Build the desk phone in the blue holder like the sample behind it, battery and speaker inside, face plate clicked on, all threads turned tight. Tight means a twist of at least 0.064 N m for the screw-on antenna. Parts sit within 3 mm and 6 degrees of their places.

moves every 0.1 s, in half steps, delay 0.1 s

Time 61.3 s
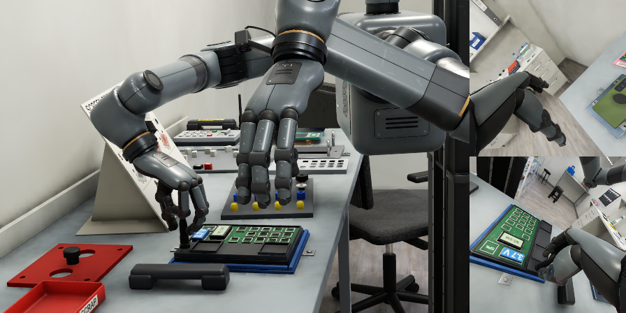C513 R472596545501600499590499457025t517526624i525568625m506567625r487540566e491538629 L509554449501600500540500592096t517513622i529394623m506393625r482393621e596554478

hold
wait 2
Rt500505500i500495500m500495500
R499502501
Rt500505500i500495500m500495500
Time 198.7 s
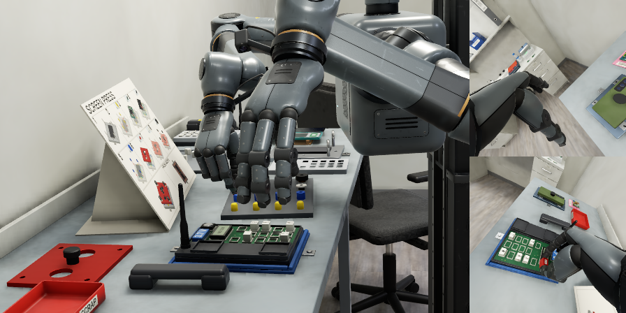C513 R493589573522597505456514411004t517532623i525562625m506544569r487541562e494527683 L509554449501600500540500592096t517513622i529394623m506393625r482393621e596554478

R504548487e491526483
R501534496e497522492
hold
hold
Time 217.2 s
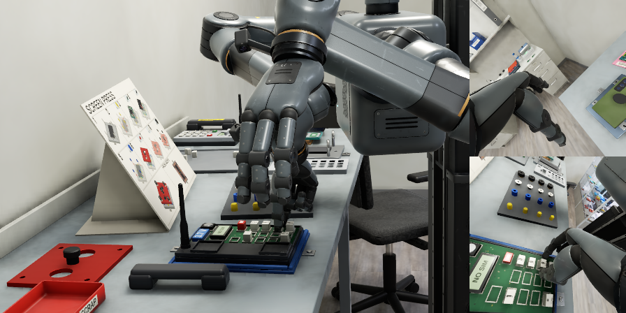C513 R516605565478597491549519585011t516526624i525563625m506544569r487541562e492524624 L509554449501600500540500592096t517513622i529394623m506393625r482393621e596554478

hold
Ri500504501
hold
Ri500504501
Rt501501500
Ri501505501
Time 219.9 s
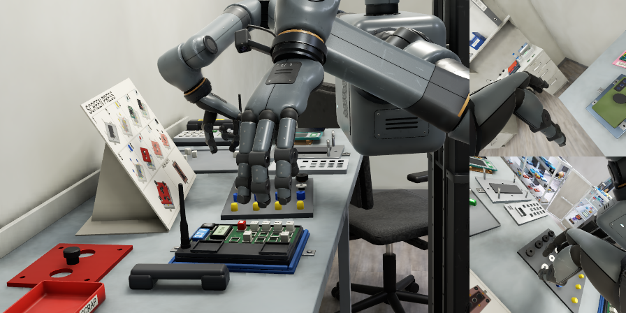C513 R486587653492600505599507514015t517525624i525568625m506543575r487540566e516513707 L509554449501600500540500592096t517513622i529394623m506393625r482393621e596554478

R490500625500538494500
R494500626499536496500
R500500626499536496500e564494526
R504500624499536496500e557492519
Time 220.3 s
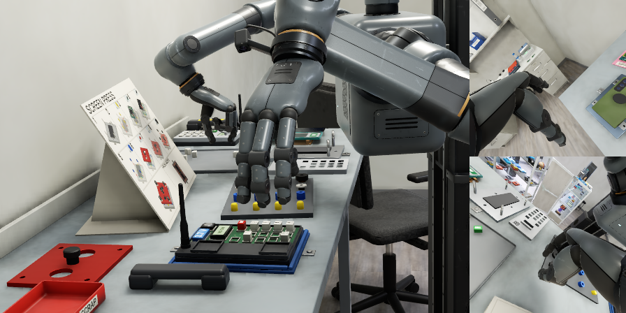C513 R484587680498600505599503486015t517525624i525568625m506543575r487540566e532513716 L509554449501600500540500592096t517513622i529394623m506393625r482393621e596554478

R507500624497536497500
R510500627497536497500
R510500627497536497500
R509502624496536496500
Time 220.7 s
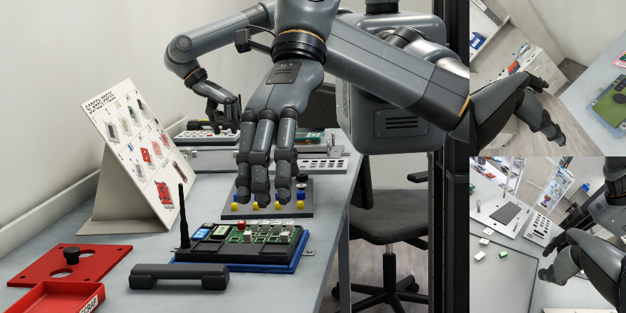C513 R486587707501600502591500460015t517525624i525568625m506543575r487540566e543513720 L509554449501600500540500592096t517513622i529394623m506393625r482393621e596554478

R509512613497532497500
R509524596499528499500
R506536568499520499500
R503546542499512499500
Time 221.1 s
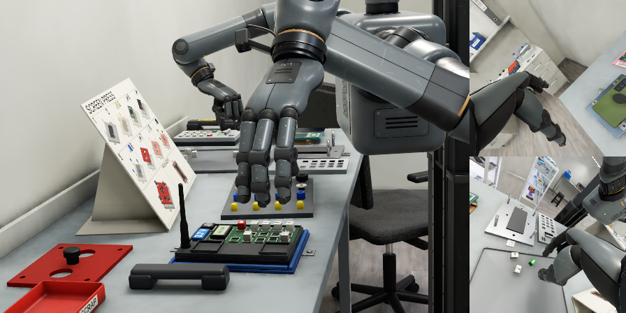C513 R488590730503600498580496440015t517525624i525568625m506543575r487540566e544515721 L509554449501600500540500592096t517513622i529394623m506393625r482393621e596554478

R502548521500506500500
R500544508
R500526503
R500508500
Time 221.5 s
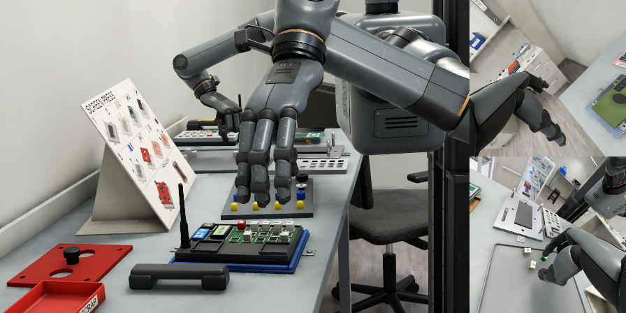C513 R489600735504600497577495437015t517525624i525568625m506543575r487540566e540519721 L509554449501600500540500592096t517513622i529394623m506393625r482393621e596554478

hold
hold
R500500500
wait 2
R506514506e494498497
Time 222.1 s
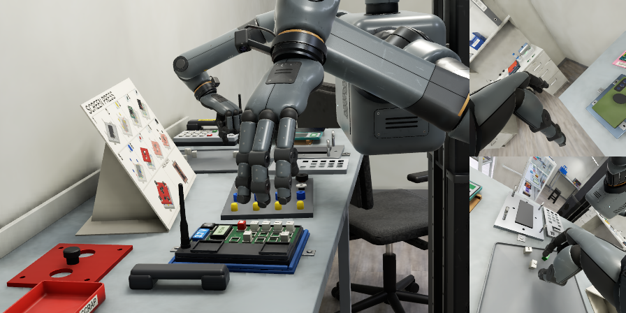C513 R488600735503600497577496437015t517525624i525568625m506543575r487540566e540519721 L509554449501600500540500592096t517513622i529394623m506393625r482393621e596554478

R511526508
R511530508
R509526506
R504524504
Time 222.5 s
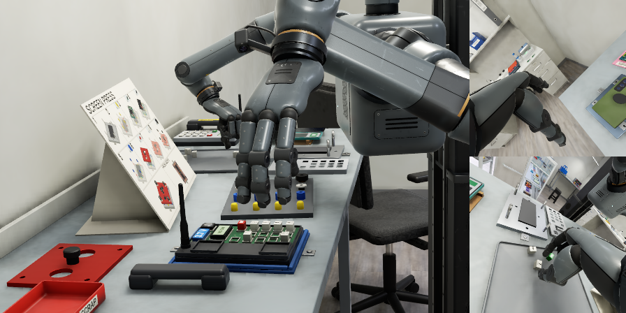C513 R490604736503600497577496437015t517525624i525568625m506543575r487540566e539519721 L509554449501600500540500592096t517513622i529394623m506393625r482393621e596554478

R501520501
R500512500
hold
hold
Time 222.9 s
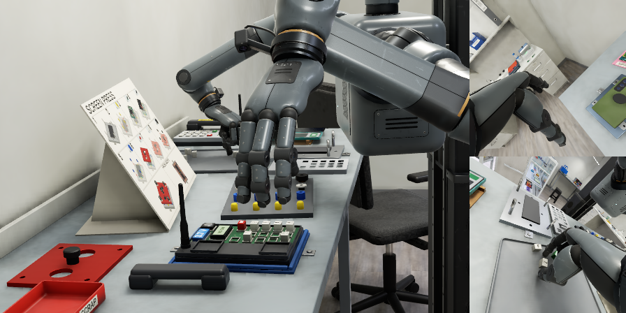C513 R491609736503600497577496437015t517525624i525568625m506543575r487540566e538521720 L509554449501600500540500592096t517513622i529394623m506393625r482393621e596554478

Rt500503500i500496500
Rt500505500i499494500
Rt500505500i499494500
Rt500504500i499493500
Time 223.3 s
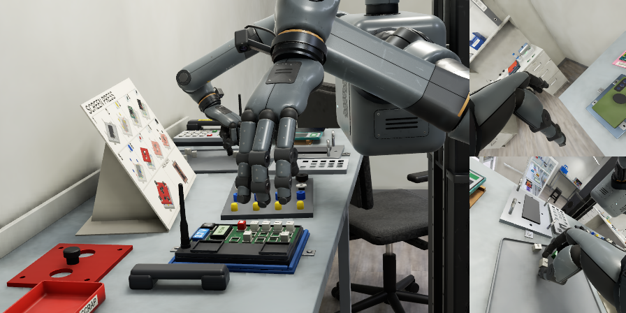C513 R491609736503600497577496437009t517528624i525564625m506543575r487540566e538521720 L509554449501600500540500592096t517513622i529394623m506393625r482393621e596554478

Rt500504500i499493500
Rt500504500
Rt501504499i500496498m500500499
Ri500496498m500500497r500500498
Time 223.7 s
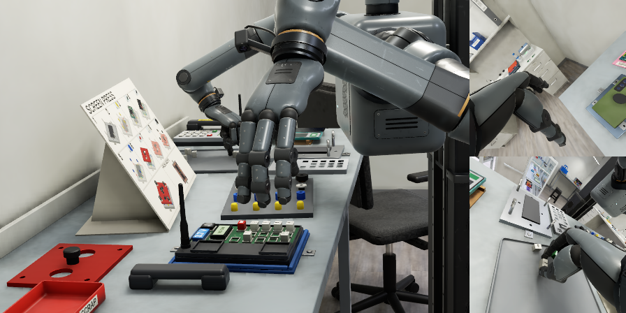C513 R491609736503600497577496437005t516530624i525560626m506543575r487540566e538521720 L509554449501600500540500592096t517513622i529394623m506393625r482393621e596554478

Rr500500497
Rm500500497
Rm500500497r500500497
hold
hold
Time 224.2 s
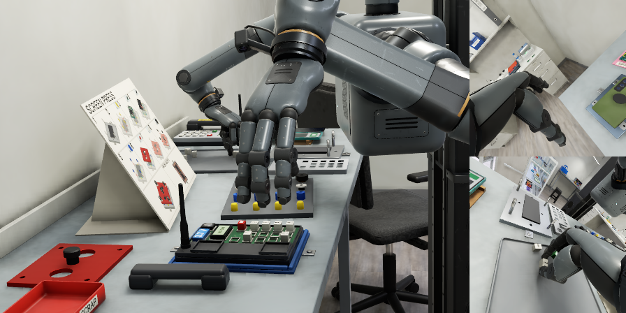C513 R491609737503600497577496437005t517530624i525560625m506544571r487540563e538521720 L509554449501600500540500592096t517513622i529394623m506393625r482393621e596554478

R500480500
R500456500
R500432500
R499420493
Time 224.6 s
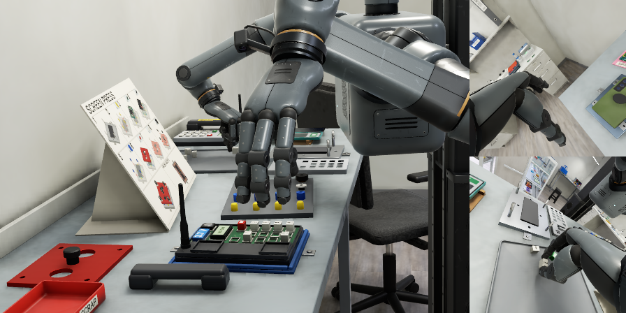C513 R490604737503600497577496437005t517530624i525560625m506544570r487540562e540519721 L509554449501600500540500592096t517513622i529394623m506393625r482393621e596554478

R493418462501508499500
R485426427503516500500
R479454398504520499500
R476482381504524499500
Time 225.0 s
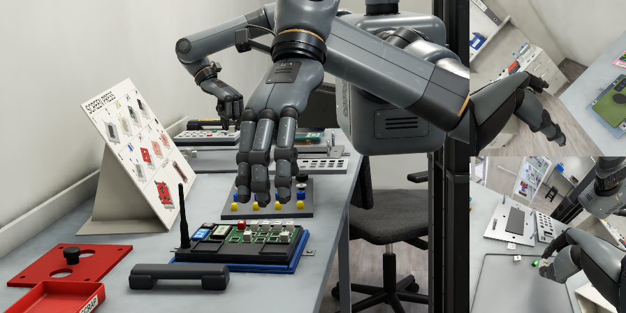C513 R489588729503600498574497432005t517530624i525560625m506544570r487540562e546514721 L509553449501600500540500592096t517513622i529394623m506393625r482393621e596554478

R475496372504526499500
R475500372503528500500
R475502372503528500500e487492496
R475502372503526500500e480492495
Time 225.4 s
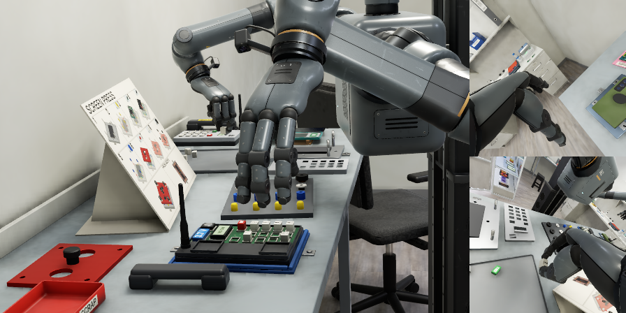C513 R484585703504600502560499420005t517530624i525560625m506544570r487540562e548513721 L509554449501600500540500592096t517513622i529394623m506393625r482393621e596554478

R476500370503526500500e473494493
R481502369503528500500
R485502370504528499500
R490502370504528499500
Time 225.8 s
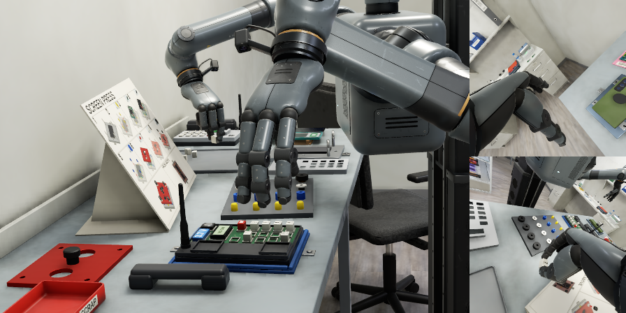C513 R479585675505600504543502410005t517530624i525560625m506544570r487540562e542511720 L509554449501600500540500592096t517513622i529394623m506393625r482393621e596554478

R495502369503528500500
R500502368503528500500e456496482
R506500368503530500500e453490476
R510500370503530500500e449490472
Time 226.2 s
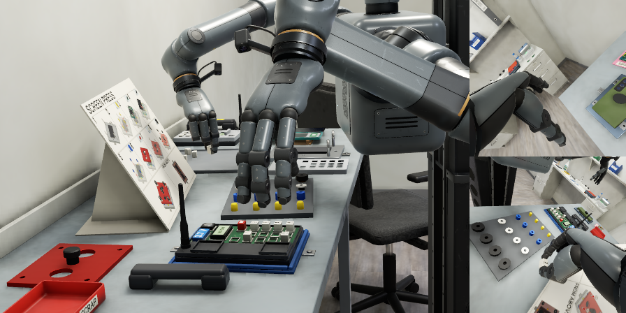C513 R478585647508599507524505403005t517530624i525560625m506544570r487540562e533511717 L509554449501600500540500592096t517513622i529394623m506393625r482393621e596554478

R517502371503528497500e445488468
R523502371503528497500
R529502374503530500500
R534502374501530499500e437478441
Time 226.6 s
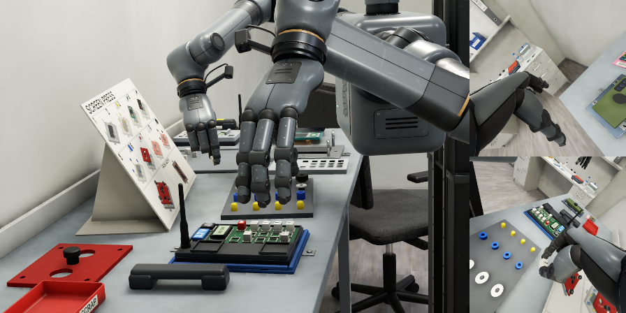C513 R482585620511599508504508400005t517530624i525560625m506544570r487540562e521508709 L509554449501600500540500592096t517513622i529394623m506393625r482393621e596554478

R541500375501528499500e437470430
R543500377501528499500e437468416
R546500377501528499500e440470407
R549502379500528497500e444480400
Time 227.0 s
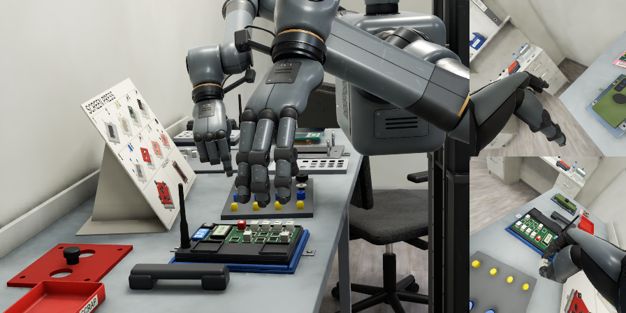C513 R490585594515599508483511402005t517530624i525560625m506544570r487540562e508503694 L509554449501600499540500592096t517513622i529394623m506393625r482393621e596554478

R549502379500528497500
R547504381500526497500
R543512388500526497500
R539522401499522499500
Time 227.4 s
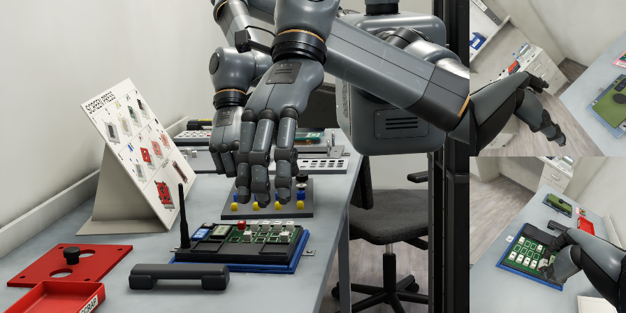C513 R501585568519598506464513407005t517530624i525560625m506544570r487540562e496501672 L509554449501600500540500592096t517513622i529394623m506393625r482393621e596554478

R529534428499516499500
R518546453499512499500e481540442
R510550476
R504546490
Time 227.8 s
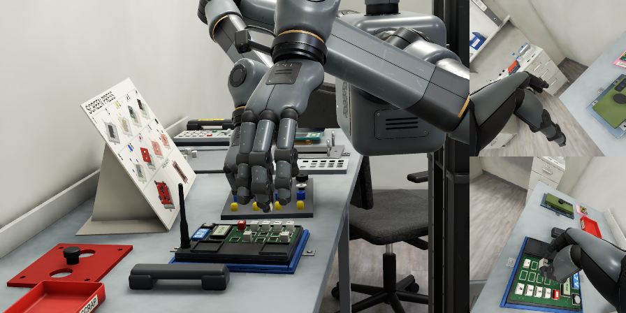C513 R508592552522597504453514413005t517530624i525560625m506544570r487540562e490508655 L509554449501600500540500592096t517513622i529394623m506393625r482393621e596554478

R500528497
R500510500
hold
hold
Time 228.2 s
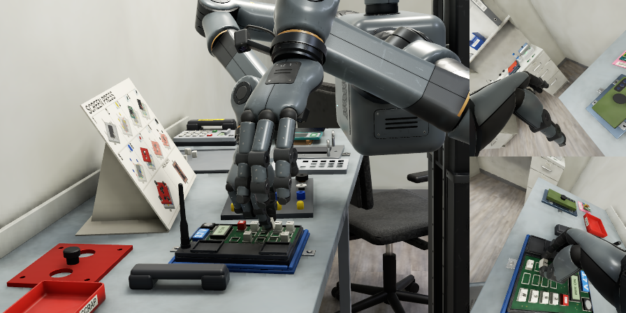C513 R508598551522598503452514413005t517530624i525560625m506544570r487540562e489513653 L509554449501600500540500592096t517513622i529394623m506393625r482393621e596554478

hold
hold
R501512501
R504522501503502500500
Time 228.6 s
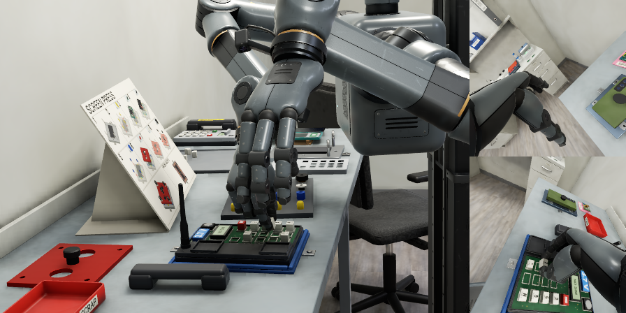C513 R508598551522598503452514413005t517530624i525560625m506544570r487540562e489513653 L509554449501600500540500592096t517513622i529394623m506393625r482393621e596554478

R504522501
R503518500
R500512500
R499508499
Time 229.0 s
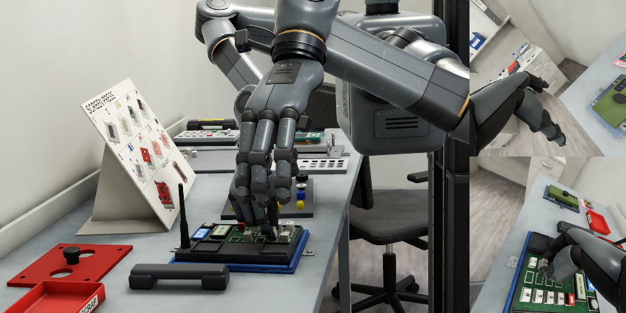C513 R509603551522597505451515414005t517530624i525560625m506544570r487540562e488516651 L509554449501600500540500592096t517513622i529394623m506393625r482393621e596554478

R497506497
R497504497
hold
R497502500
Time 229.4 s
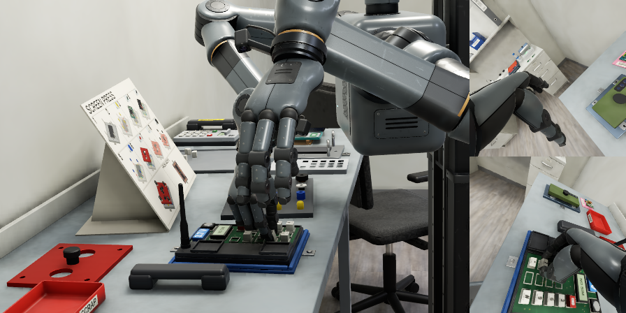C513 R508604550522597504452515414005t517530624i525560625m506544570r487540562e488518651 L509554449501600500540500592096t517513622i529394623m506393625r482393621e596554478

hold
R499500499t500503499i500497499r500501499
Rt500501500i500499500r500501500
Rt500499500i500501500r500499500
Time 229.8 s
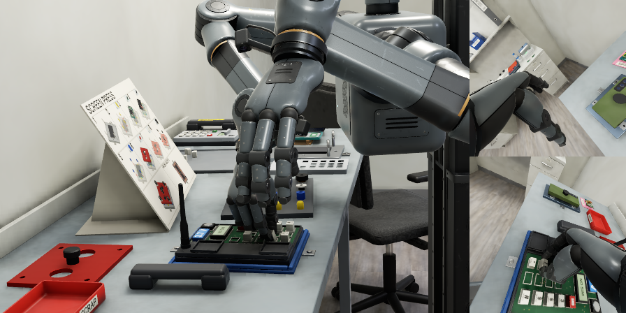C513 R508604550522597504452515414006t516529624i525559625m506544570r487541561e488518651 L509554449501600500540500592096t517513622i529394623m506393625r482393621e596554478

Ri500502500r500499501
Rt500499500i500503500
Rt500498500i500503500
Rt500495500i500507500m500500501
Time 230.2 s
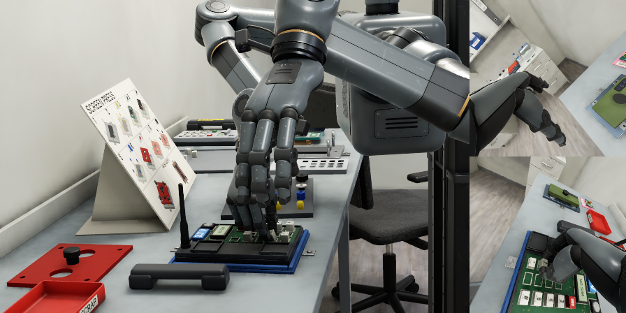C513 R508604550522597504452515414008t516528624i525562625m506544570r487540562e488518651 L509554449501600500540500592096t517513622i529394623m506393625r482393621e596554478

Rt500496500m500500503r500500502
Rt500499500m500500504r500500503
Ri500504500m500500504r500500503
Ri500504500r500500503
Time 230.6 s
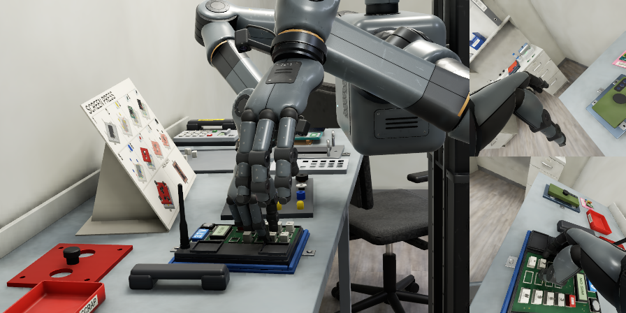C513 R508604550522597504452515414014t516524624i525565625m506543573r487540564e488518651 L509554449501600500540500592096t517513622i529394623m506393625r482393621e596554478

hold
Ri500504501
Ri500505501
hold
R499498499
R496488499
R494478497i500505501
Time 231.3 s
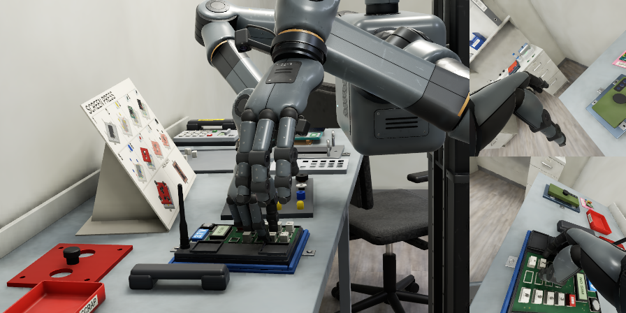C513 R508604550522597504452515414014t516525624i525566624m506543574r487540567e488518651 L509553449501600500540500592096t517513622i529394623m506393625r482393621e596554478

R497482497i500503501e497512514
Ri500498500e492556523
R501500501e492578526
Re496588524
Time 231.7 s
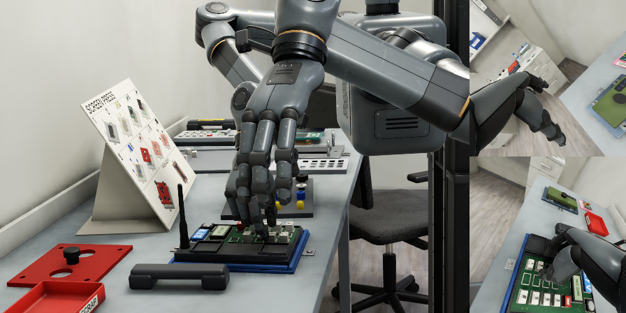C513 R507601550522597504452515414016t516525624i526570626m506543574r487540567e487521653 L509554449501600500540500592096t517513622i529394623m506393625r482393621e596554478

Ri500498500e502590521
R501500499e507590515
R501498499e513588513
Re520592508
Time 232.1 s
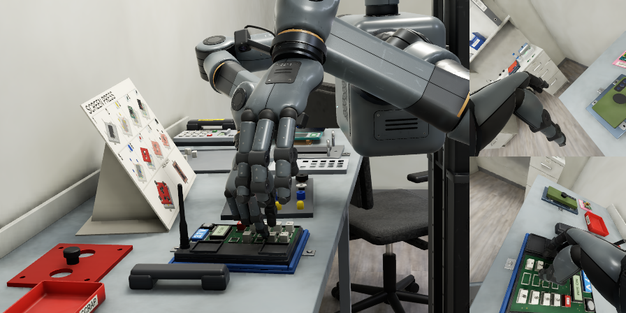C513 R507601550522597504451515414014t516525624i525567625m506543574r487540567e488540658 L509553449501600500540500592096t517513622i529394623m506393625r482393621e596554478

Re526594505
R501500499500498500500t500502500i500499500e530588498
R501476499e518550493
R500442500
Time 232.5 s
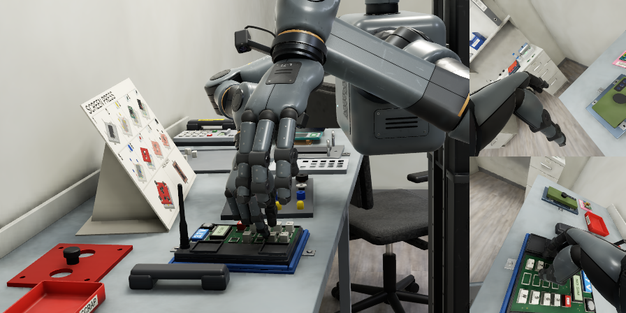C513 R507601550522597504452515414013t516525624i525567625m506543574r487540567e493559659 L509554449501600500540500592096t517513622i529394623m506393625r482393621e596554478

R500408500
R499384499
R496372504500502500500
R489370511501504501500
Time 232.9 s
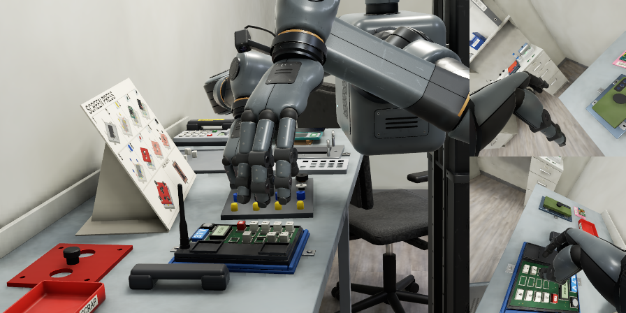C513 R507583550522597504452515414012t517527624i525566625m506543574r487540567e491555657 L509554449501600500540500592096t517513622i529394623m506393625r482393621e596554478

R469388534501508501500
R445416561500514503500
R423450584500518503500
R415480595500520503500
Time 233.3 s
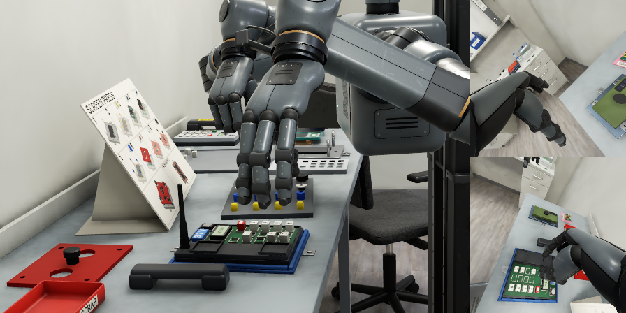C513 R501559557521598503446514417011t517527624i525566625m506543574r487540567e489545660 L509554449501600500540500592096t517513622i529394623m506393625r482393621e596554478

R412496598500522503500
R413500597500524503500
R412500598500524503500
R412500598501522504500
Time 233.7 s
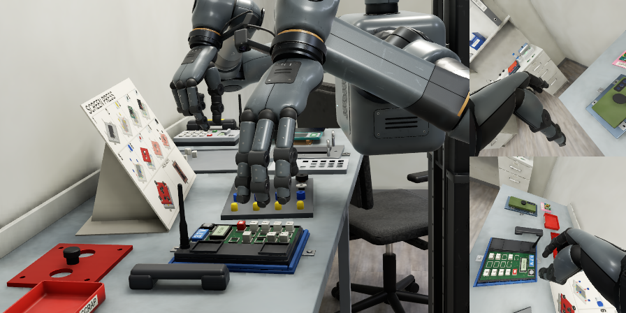C513 R482557578519598499433512427011t517527624i525566625m506543574r487540567e494547679 L509554449501600500540500592096t517513622i529394623m506393625r482393621e596554478

R410502600501522504500
R415502601500524506500
R422500605500524506500
R432500609503524506500
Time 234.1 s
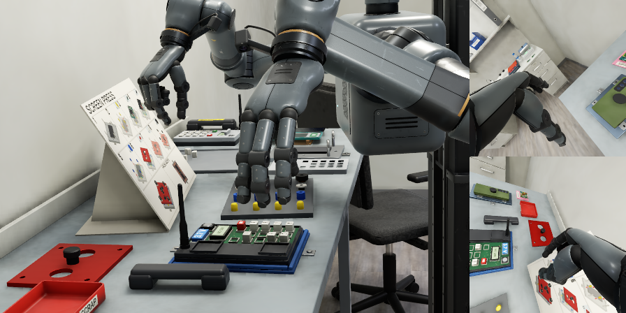C513 R463557599515599496421510439011t517527624i525566625m506543574r487540567e502548694 L509554449501600500540500592096t517513622i529394623m506393625r482393621e596554478

R442500616503526506500
R451500621501528504500
R467500628501528504500
R480500632503528506500
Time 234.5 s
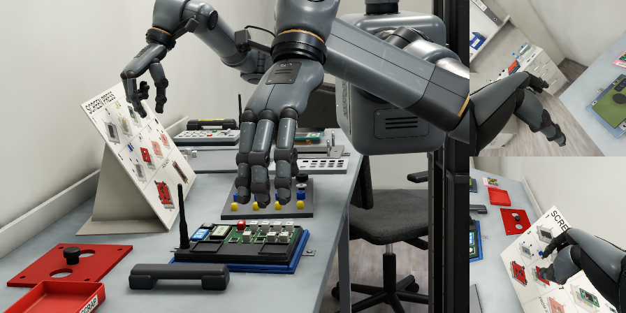C513 R449557624511599494411507455011t517527624i525566625m506543574r487540567e513547706 L509554449501600500540500592096t517513622i529394623m506393625r482393621e596554478

R498500630503528506500
R512500630504528504500
R528500628503526503500
R539500623503526503500e613472542
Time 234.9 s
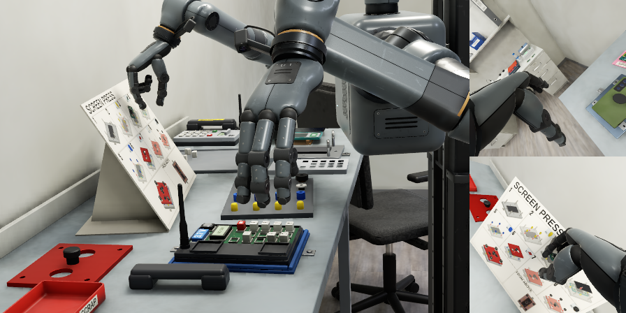C513 R448557652506600493403504475011t517527624i525566625m506543574r487540567e531543718 L509554449501600500540500592096t517513622i529394623m506393625r482393621e596554478

R550500620504524504500e606514526
R559500617503522503500e595552512
R565502614504522501500
R573502611504522501500e588560494
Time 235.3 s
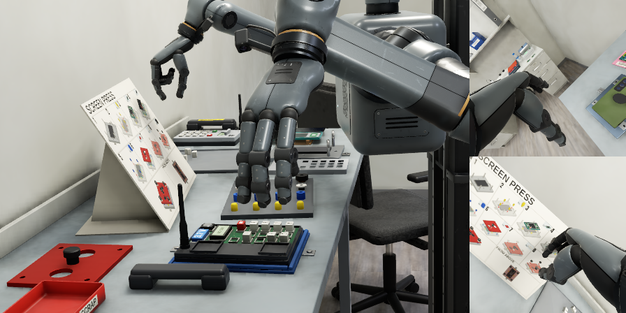C513 R458556678501600494400501493011t517527624i525566625m506543574r487540567e554546724 L509554449501600500540500592096t517513622i529394623m506393625r482393621e596554478

R577500610504522501500
R579500608503522500500
R579500608503522500500
R579502608503522500500
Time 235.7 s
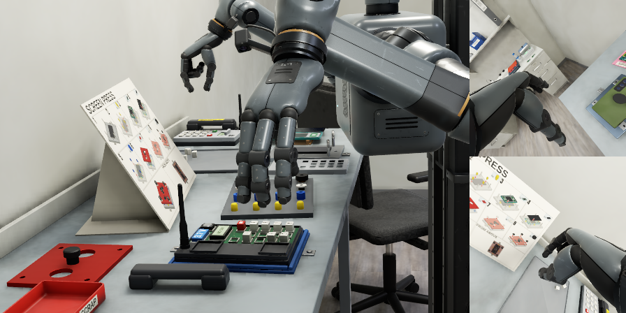C513 R474556702498600496400499509011t517527624i525566625m506543574r487540567e572559722 L509553449501600500540500592096t517513622i529394623m506393625r482393621e596554478

R577502610504522501500
R579504608504520501500
R574514601503520500500
R567528591501518499500
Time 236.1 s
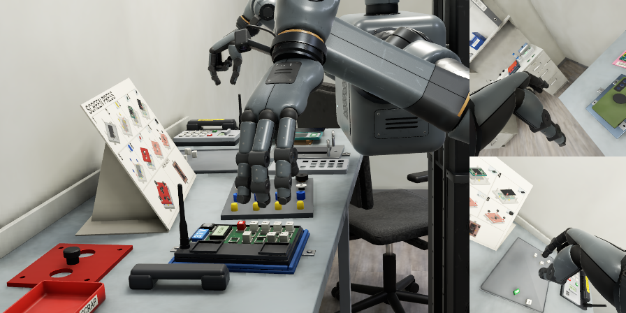C513 R490556725496600499403496524011t517527624i525566625m506543574r487540567e584569715 L509554449501600500540500592096t517513622i529394623m506393625r482393621e596554478

R550542569501514499500
R531552545501510499500
R516558524
R510562513500502500500
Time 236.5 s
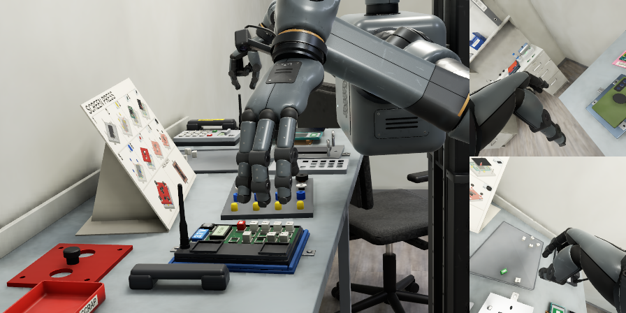C513 R502564741496600501406496534011t516527624i525566625m506543574r487540567e591574709 L509553449501600500540500592096t517513622i529394623m506393625r482393621e596554478

R506564506e527520470
R501566501
R500566500
R500564500
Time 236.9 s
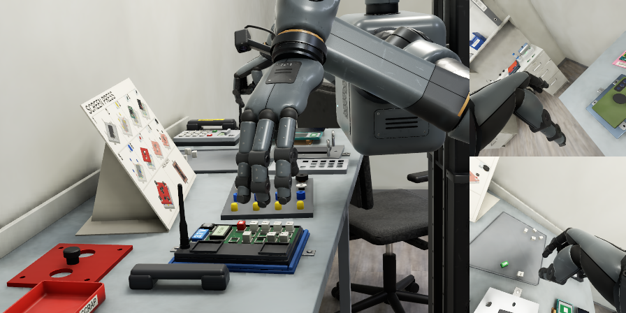C513 R503578743496600501406496535011t516527624i525566625m506543574r487540567e596579703 L509554449501600500540500592096t517513622i529394623m506393625r482393621e596554478

R499564499
R499564499
R501562499
R501556499
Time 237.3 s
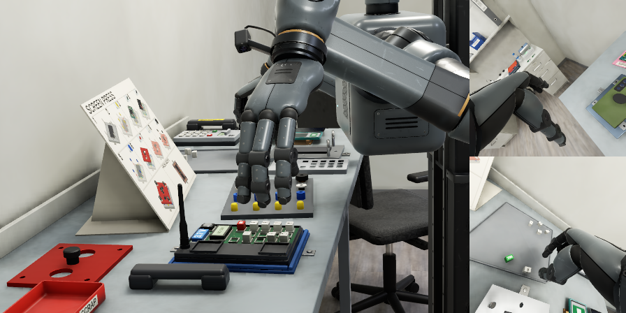C513 R503592743496600501407496535011t516527624i525566625m506543574r487540567e599583697 L509554449501600500540500592096t517513622i529394623m506393625r482393621e596554478

R500538500
R500516500
hold
hold
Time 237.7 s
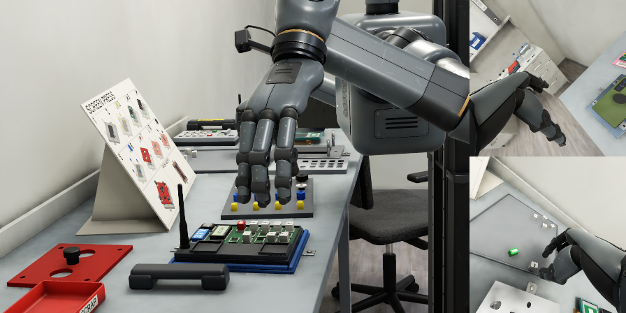C513 R503600743496600501407496535011t516527624i525566625m506543574r487540567e601585694 L509554449501600500540500592096t517513622i529394623m506393625r482393621e596554478

hold
R497514494
R493528490
R494530492
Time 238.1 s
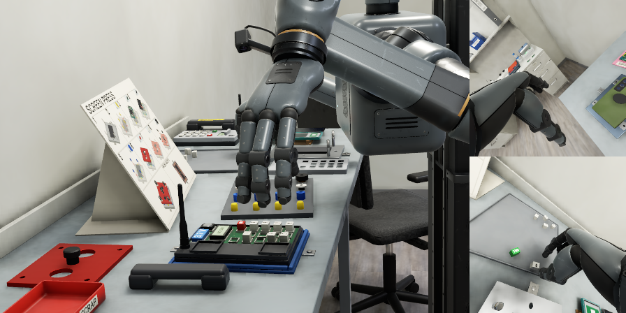C513 R503602742496600501406496535011t516527624i525566625m506543574r487540567e601585693 L509554449501600500540500592096t517513622i529394623m506393625r482393621e596554478

R496526493
R499522496
R501520499
R500512500
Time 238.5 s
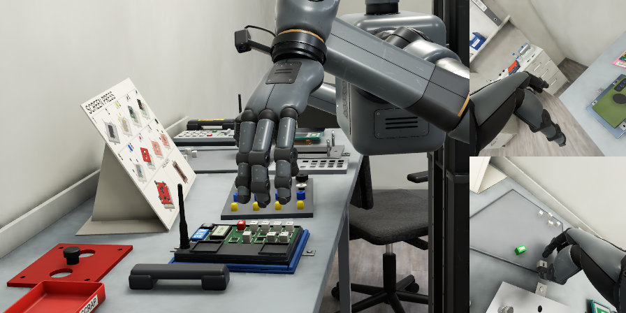C513 R502607740496600501406496535011t516527624i525566625m506543574r487540567e601587691 L509554449501600500540500592096t517513622i529394623m506393625r482393621e596554478

R500504500
hold
Rt500503500i499496500
Rt500506500i499494500
Ri499494500
